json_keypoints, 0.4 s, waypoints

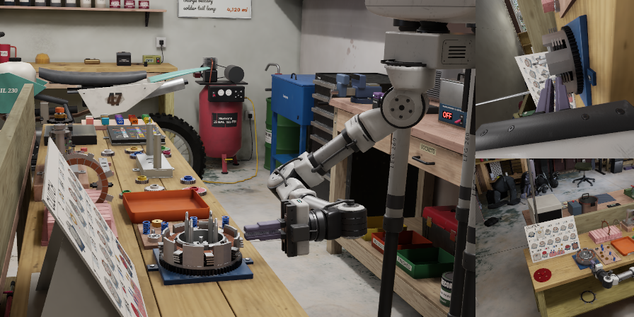R 725 132 65, 98 -20 -6, -5 1 -100, 5. Base. Camera 1329 1306 511, -43 -88 -22, -90 43 2
{"arm": {"points": [607.6, 155.8, 71.5, 725.8, 131.9, 77.2, 724.4, 132.2, 52.3]}, "base": [0.0, 0.0, 0.000]}

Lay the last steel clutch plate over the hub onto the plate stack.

{"arm": {"points": [587.5, 142.4, 129.6, 705.8, 117.3, 139.7, 703.7, 118.7, 103.9]}, "base": [0.1, 0.0, 0.000]}
